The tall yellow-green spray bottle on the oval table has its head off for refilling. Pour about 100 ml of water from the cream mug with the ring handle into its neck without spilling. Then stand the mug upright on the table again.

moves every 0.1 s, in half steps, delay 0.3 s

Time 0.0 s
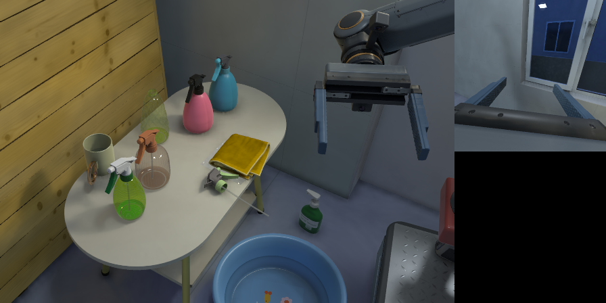C543 R556616376489506401401507512128e652563415

hold
R494502505501500502500
R484506512505500506500
R469514523509500514500
R455522537515498522500
R439530549521496530500
R429534556528494540500
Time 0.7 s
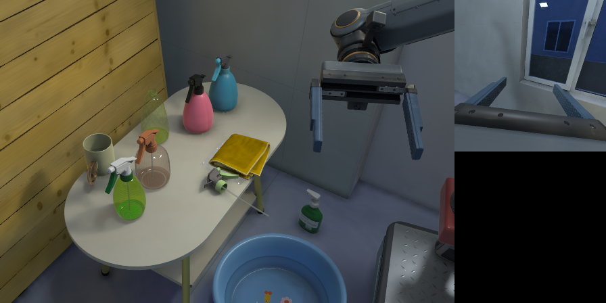C543 R553617379488509401401502512128e648563416

R424538560531490547500
R423538563534484553500
R425538562536480554500
R428536558536478554500
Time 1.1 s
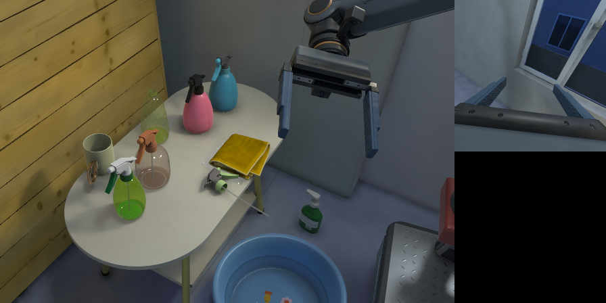C543 R539624390489523403404474505128e635563421

R433534556535476552500
R435534555535472550500
R438532551535470550500
R438532551534468548500
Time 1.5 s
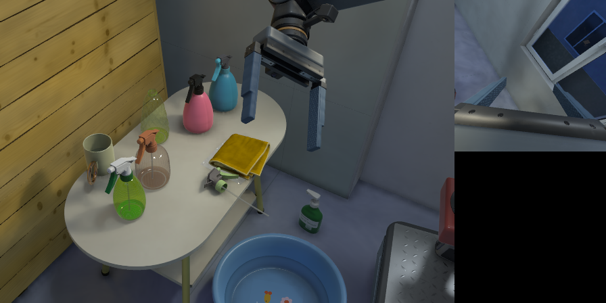C543 R524632402491543410422441480128e622566427

R441528552534466548500
R441530552535464546500
R442528550535462546500
R442530550534460544500
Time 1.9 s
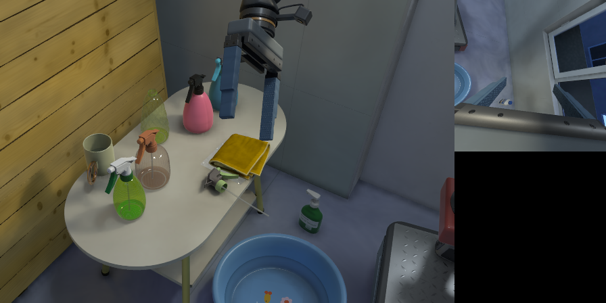C543 R511639413493561421454427449128e611569431

R444528551534458539500
R444528551533458537500
R442528550533456537500
R442528551534452535500
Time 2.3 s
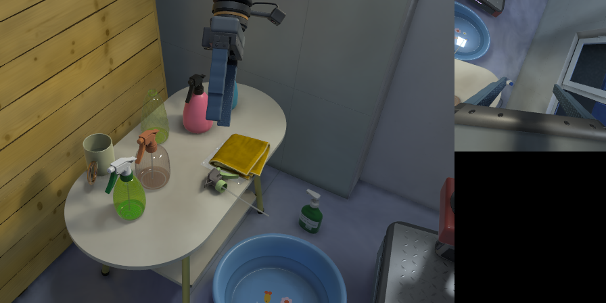C543 R499645424492576436495435424128e602573433

R442528550535452532500
R442528551534450530500
R442530551533448529500
R441530552534448526500
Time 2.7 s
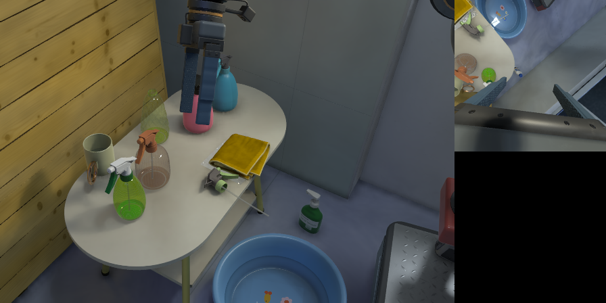C543 R487651434491587452537459417128e593578434

R441530552535448523500
R441530552536446521500
R440532555535444519500
R439532553536444516500
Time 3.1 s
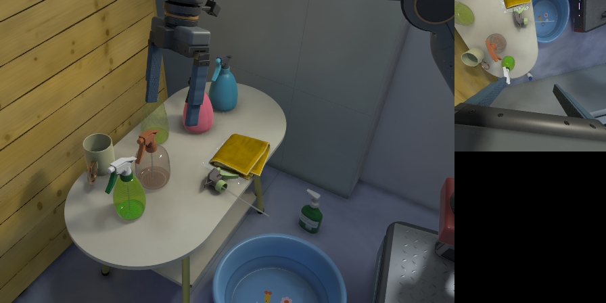C543 R475657445488595471572488431128e584584435

R439536553536446512500
R437536554536444510500
R436540557537444507500
R434544558537444507500
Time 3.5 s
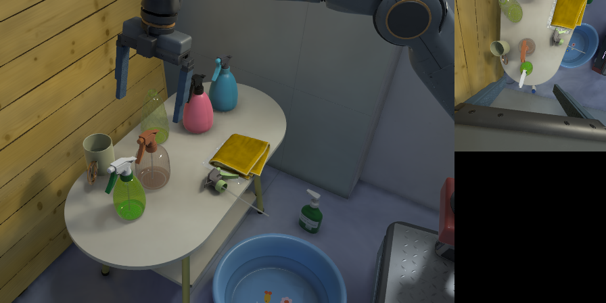C543 R462664456485598490593510465128e574592436

R432550557537444503500
R432554558538444500500
R433562556537446498500
R439562553533450495500
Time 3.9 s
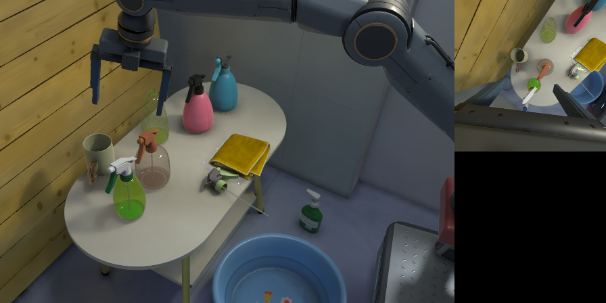C543 R448673468482598508598517509128e564604437

R448564544530458493500
R458562537524466495500
R472546524518476496500
R484532517512484497500
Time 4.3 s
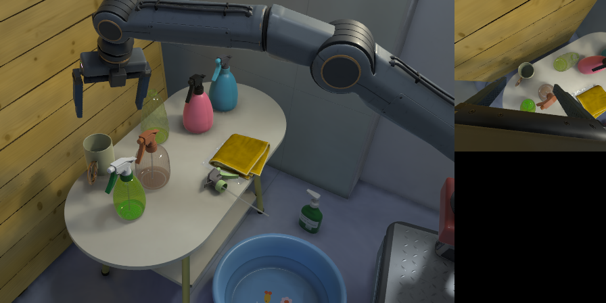C543 R436686479480595524588507547128e553621438

R490518507506492499500
hold
R499502498500500500500
hold
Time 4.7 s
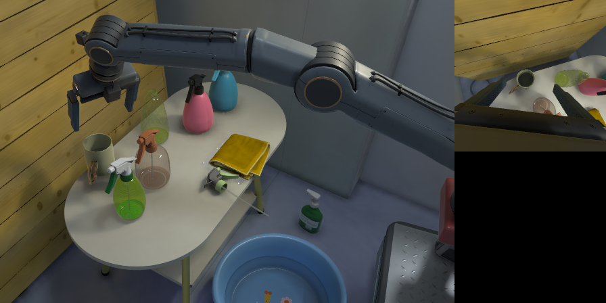C543 R432693483478593530581500558128e550628438

R500500500
R498508501
R495520503
R486546504500496500500
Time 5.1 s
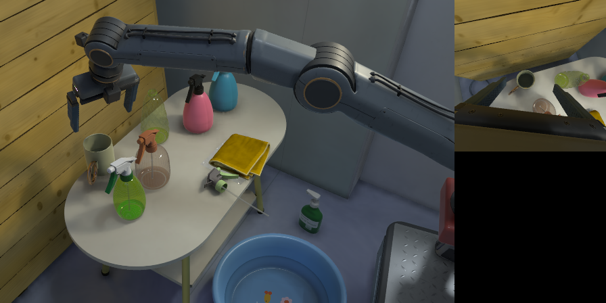C543 R431694483478593530581500558128e550628438

R479570508501492502500
R477594508503492501500
R477602508504492503500
R481600507501494502500
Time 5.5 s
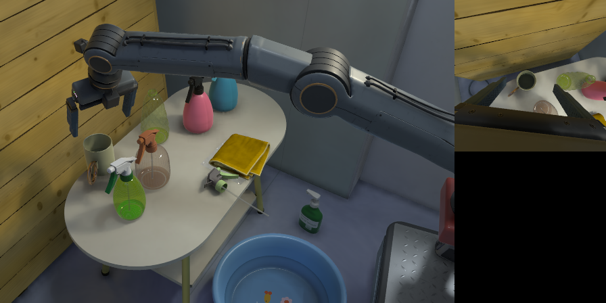C543 R429702484477593530580500560128e548634439

R487586506501496502500
R493566503
R497544499
R500522500
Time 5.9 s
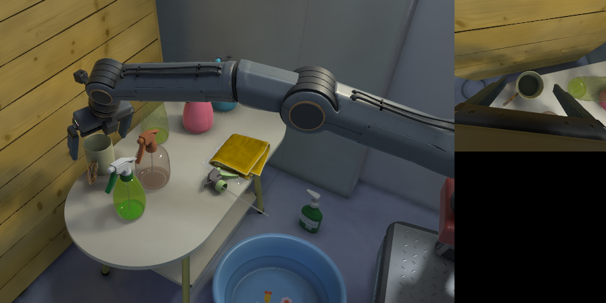C543 R425723485475592530577500564128e545645440

R500510500
hold
hold
hold
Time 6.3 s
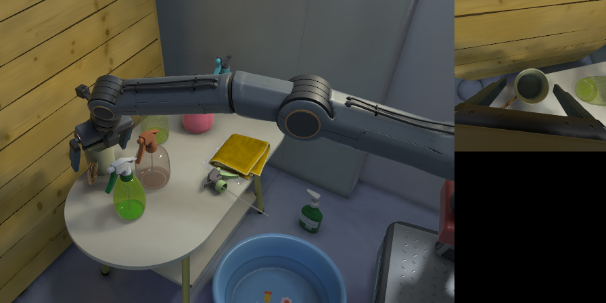C543 R425729485475592530577500564128e544648440

hold
R500496500500500500460
R499494503500500500460
R499492503500500500460
R499496503
R498496501500500500460
R501498502500500500460
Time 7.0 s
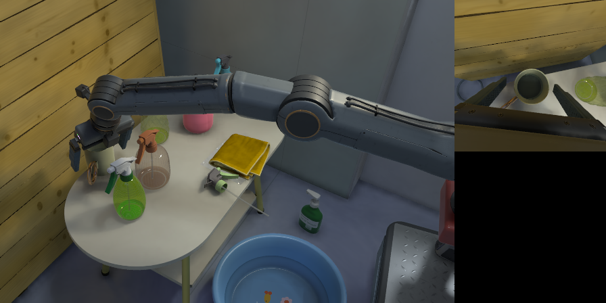C543 R425728486475592530577500564128e544648440

R500498500500500500460
R500498500500500500490
R500490500500500500490
R500478500500500500490
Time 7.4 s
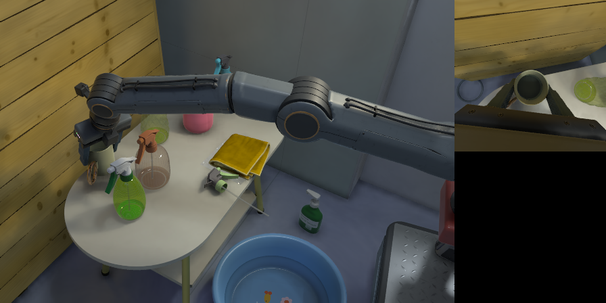C543 R425728486475592530577500564073e544648440

R500456500498502501500
R503438501495506503500
R505430502489514505500
R508438503483522506500
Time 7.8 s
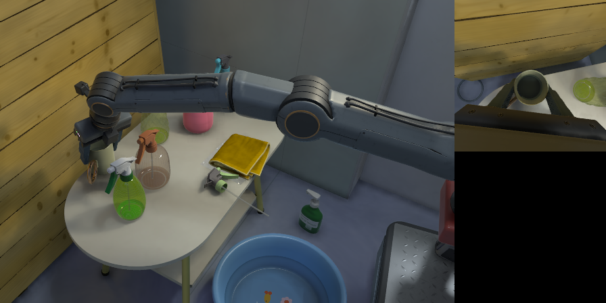C543 R424725486475592530577500564073e544647440

R511454506478526506500
R515472508478526506500
R515478508482522504500
R512480507484518503500
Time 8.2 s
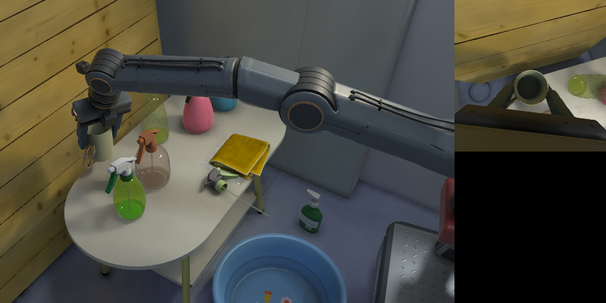C543 R426712486475594524584508554073e546644443

R509484505488514503500
R506490504494510501500
hold
hold
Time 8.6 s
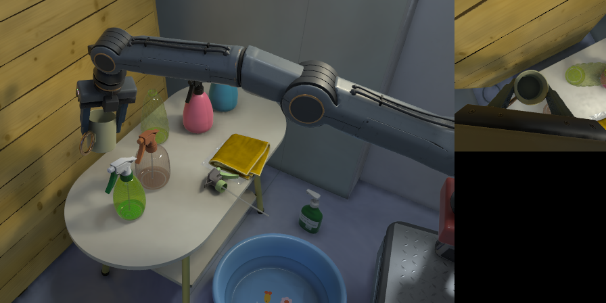C543 R428708488475596516590517539073e547642446

hold
hold
R501496502496502502500
R504494503495504503500
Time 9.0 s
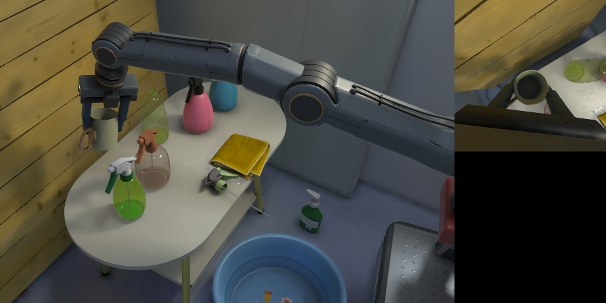C543 R429707488476596515592517536073e547643447

R507488506492510502500
R511484504487514501500
R514484507483518501500
R516478510481522502500
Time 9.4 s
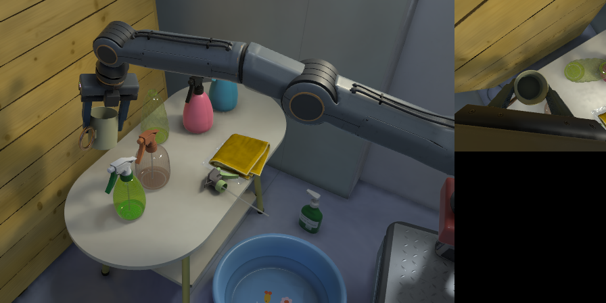C543 R429707489475596513592519534073e547642448

R519480511478522501500
R521480512476522500500
R521482512478524501500
R519484513480524500500
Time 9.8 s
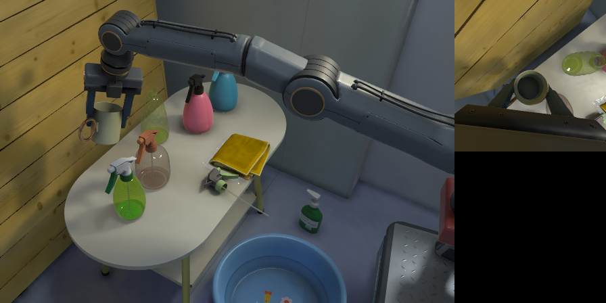C543 R432703490476597505596523518073e549643452

R521478512480524500500
R522488514478522499500
R520482515480522500500
R520486515482522500500
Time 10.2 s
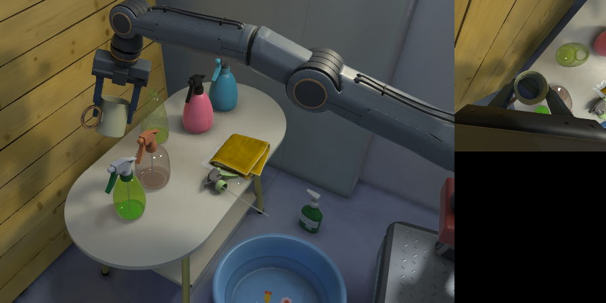C543 R436699493475597494597525498073e551641457

R525484515482520500500
R528484518482518500500
R530484521486516498500
R527484520488514497500
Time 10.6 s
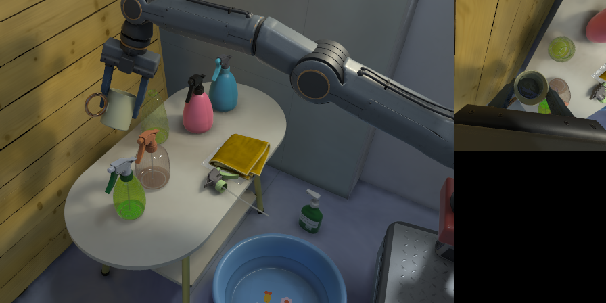C543 R441697496473595485595523479073e555636461

R524490518492510497500
R518492514
R510494506500502500500
hold
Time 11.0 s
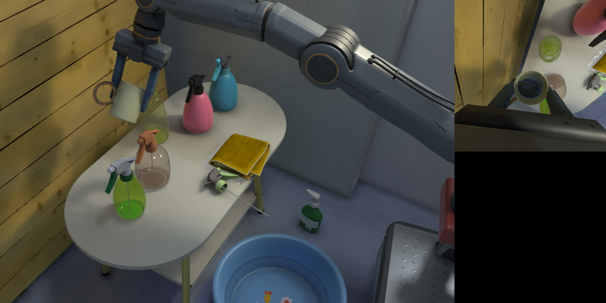C543 R446694500473594478592519466073e558632465

hold
hold
hold
hold
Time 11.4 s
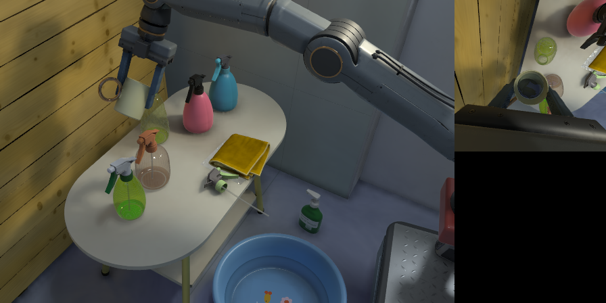C543 R448693501473594478592518465073e559630465

hold
hold
hold
hold
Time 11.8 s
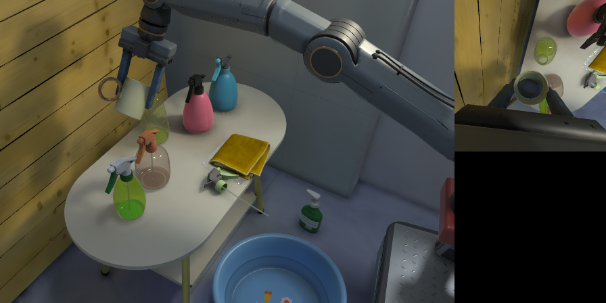C543 R448693501473594478592518465073e559630465

R500496500498500501500
R498496501496500502500
R502500504495500503500
R506504508494502505500
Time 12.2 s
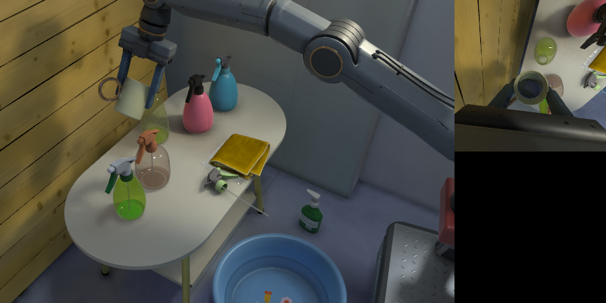C543 R448693501473594478592518465073e559630465

R509502514490502507500
R509500514488500508500
R508502512486498509500
R505498506487500510500
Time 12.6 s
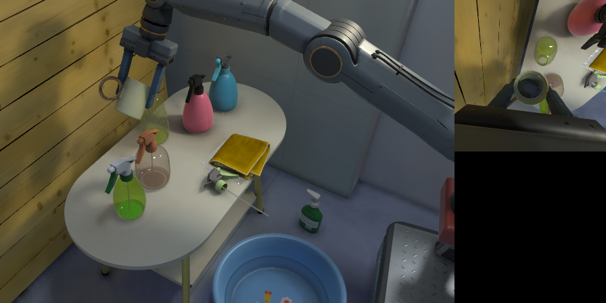C543 R449694502470592475591519463073e561629467

R502494504484500512500
R500490500481500511500
R499490498481500511500
R497486495483500510500
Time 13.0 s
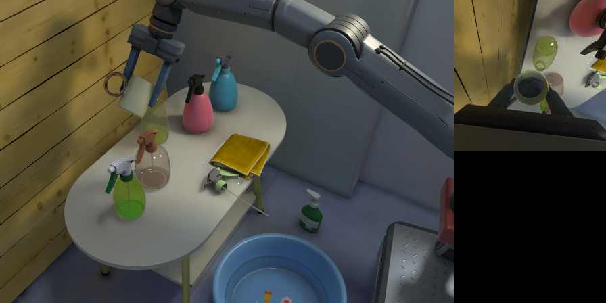C543 R450694504464587466590522462073e563629471

R498486496488500508500
R498492496494500505500
R497494495497500504500
R499496498496500502500
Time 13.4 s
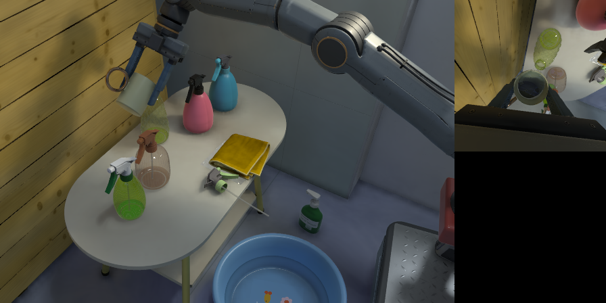C543 R449692504458579455588523459073e565630474

R500496500495500503500
R500496500495500503500
R500496500495500504500
R500496500
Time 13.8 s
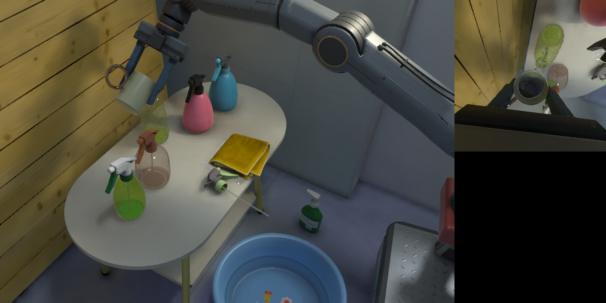C543 R449691503456577453588524458073e565630475

R501496502497500504500
R500496500495500503500
R501496502495500503500
R502496499495500503500
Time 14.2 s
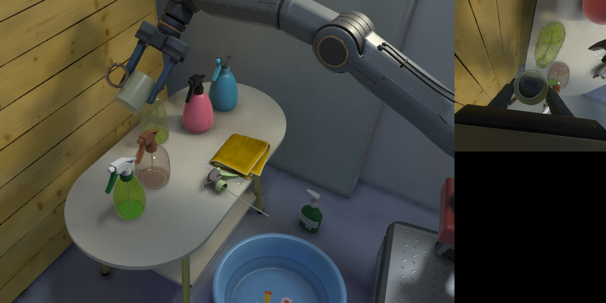C543 R449690503455574451587525458072e566630475

R502496499495500503500
R500498500495500503500
R501498502495500504500
R501496502495500504500
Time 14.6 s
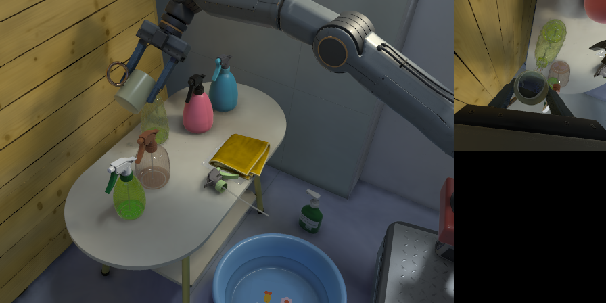C543 R449690503453572448587525457072e566631477

R500494500495500504500
R499498498495500503500
R500496500
R501496502496500502500
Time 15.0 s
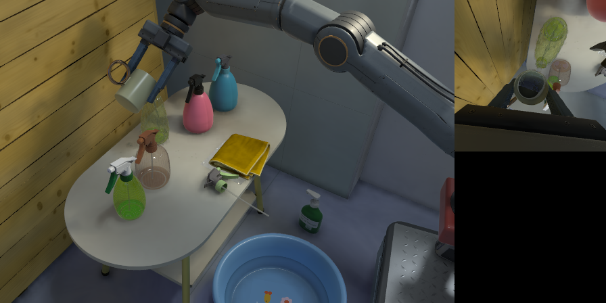C543 R449689504452569446586526456072e567632478

R501494502495500504500
R501496502494500505500
R500496500495500504500
R500498500495500503500
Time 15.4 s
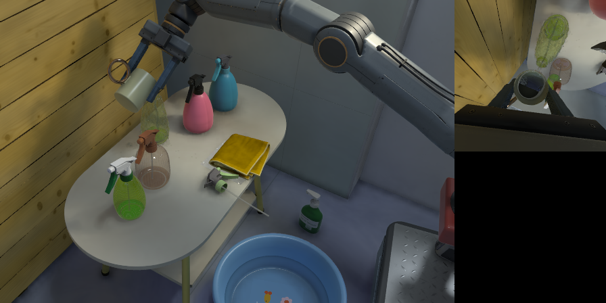C543 R449689504451566444586526455072e567633478

R500496500495500503500
R503496501495500503500
R503496501495500504500
R501496502494500505500
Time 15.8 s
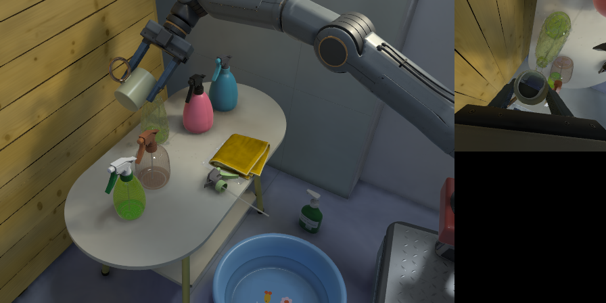C543 R449688504449563441585526454072e567634479

R500496500493500503500
R500496500495500503500
R500496500495500504500
R501498502494500505500
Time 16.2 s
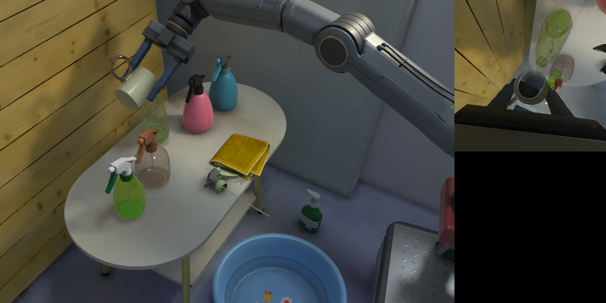C543 R449688504447559439584527453072e568635481

R501496502494500505500
R501496502493500503500
R500494500493500503500
R501498502495500503500
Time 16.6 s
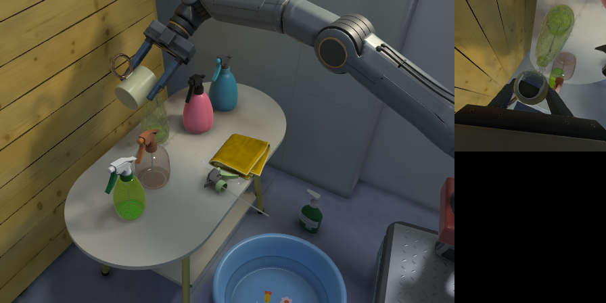C543 R449687504446555437583527452072e568636482

R504500503
R504504505502500499500
R503508505507500497500
R501508502512500492500
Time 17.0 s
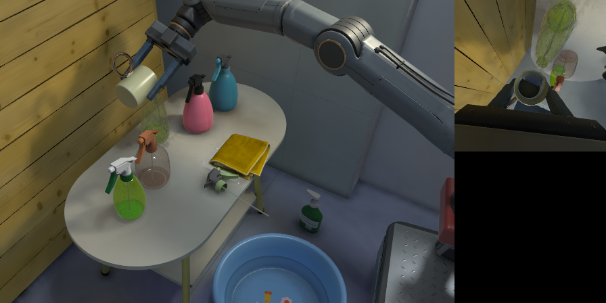C543 R450686504444551435583527451072e568637483

R499510498518500487500
R499510498525500484500
R499512498527500483500
R498514496529500482500
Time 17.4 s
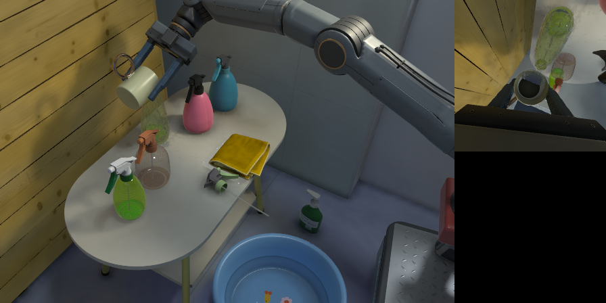C543 R450688505447557438584527452072e568635481

R499512498529500482500
R498506496529500482500
R499500498527500483500
R496492495525500484500
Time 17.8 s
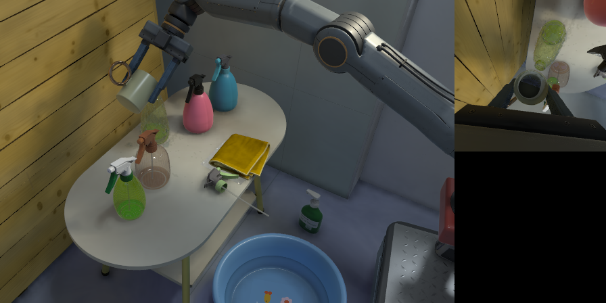C543 R450691504455574451587525457072e566631475

R496488495522500485500
R495488494518500487500
R498490496514500491500
R498492496509500496500
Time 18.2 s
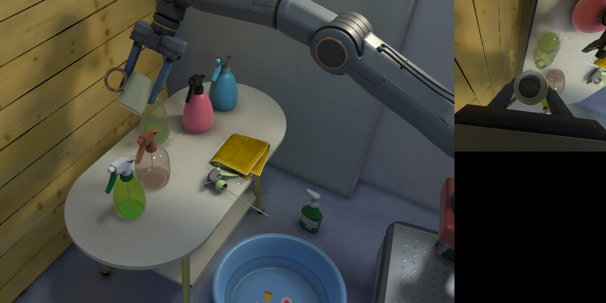C543 R449691504465587466590521462072e562630470

hold
hold
hold
hold
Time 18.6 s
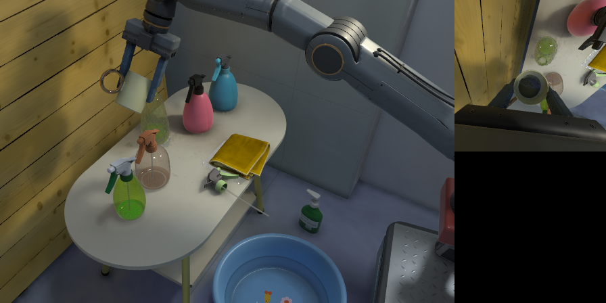C543 R449689503470592474591520464072e561630467

hold
hold
hold
hold
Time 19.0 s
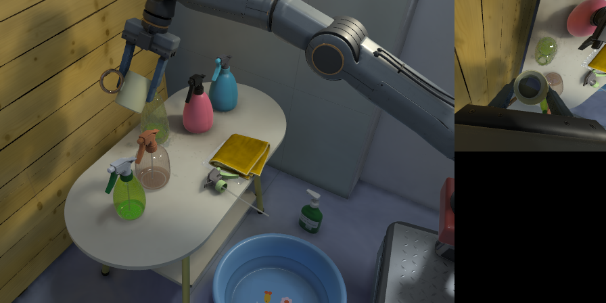C543 R449689503470592474591520464072e561630467

hold
hold
hold
hold
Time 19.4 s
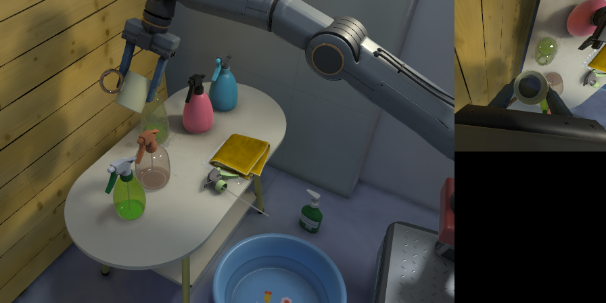C543 R449689503470592474591520464072e561630467

hold
hold
hold
hold
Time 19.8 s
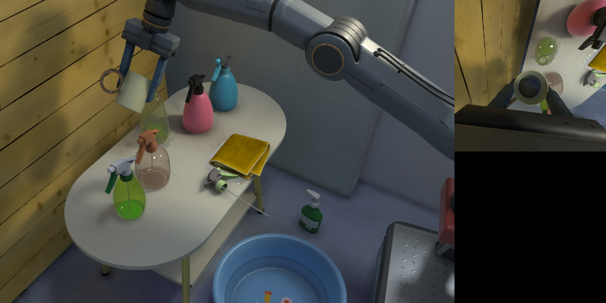C543 R449689503470592474591520464072e561630467

hold
hold
hold
hold
